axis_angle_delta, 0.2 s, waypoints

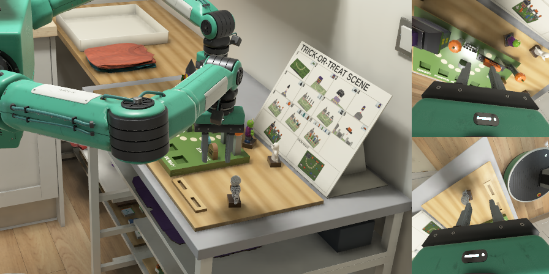R 574 -204 950, -1 0 -100, -100 7 1, 42. L 627 144 947, 0 0 -100, 53 -85 0, 44. Base. Camera 294 -1576 1709, 16 88 -45, 99 -16 5

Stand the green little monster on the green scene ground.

right position: 4.2 0.8 -2.3; rotation: 0.10 -0.99 0.02 0.5
left position: 5.5 -2.1 -0.1; rotation: 0.00 0.01 1.00 14.5
base: 0.0 0.0 0.0
